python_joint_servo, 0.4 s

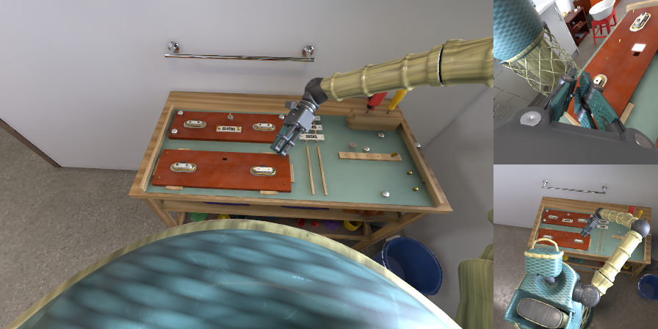R joints 107 22 46 94 -9 -77 -81, 590 10 135, -79 39 -47, 61 50 -62, 8. Torso joints 662. Base. Camera 120 16 699, 55 13 -82, 22 -97 0
arm.servo_j([1.865, 0.390, 0.794, 1.640, -0.149, -1.336, -1.420])
arm.gripper.move(0.008)
torso.move(0.662)
base.move(0.000, 0.000, 0.000)

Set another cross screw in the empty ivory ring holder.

arm.servo_j([1.713, 0.417, 0.979, 1.631, -0.183, -1.362, -1.815])
arm.gripper.move(0.000)
